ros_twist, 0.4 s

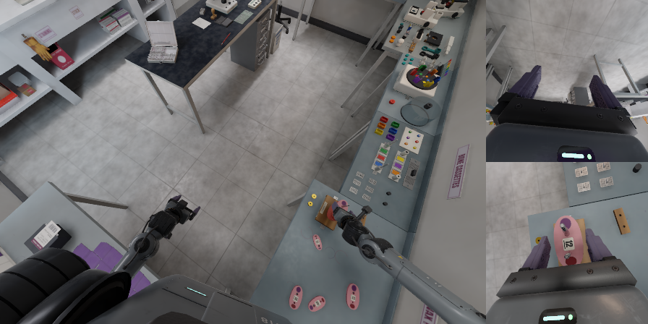R 446 -411 138, 58 -15 -80, -25 -97 0, 69. L 231 292 184, 44 5 -90, 19 97 15, 94. Base. Camera 213 18 985, 34 12 -93, 32 -95 0

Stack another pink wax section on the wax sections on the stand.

right_twist: {linear: {x: -0.204, y: -0.004, z: 0.051}, angular: {x: 0.02, y: 0.08, z: 0.04}}
right_gripper: {position: 0.074}
left_twist: {linear: {x: 0.000, y: 0.000, z: 0.000}, angular: {x: 0.00, y: 0.00, z: 0.00}}
left_gripper: {position: 0.094}
cmd_vel: {linear: {x: 0.000, y: 0.000}, angular: {z: 0.000}}
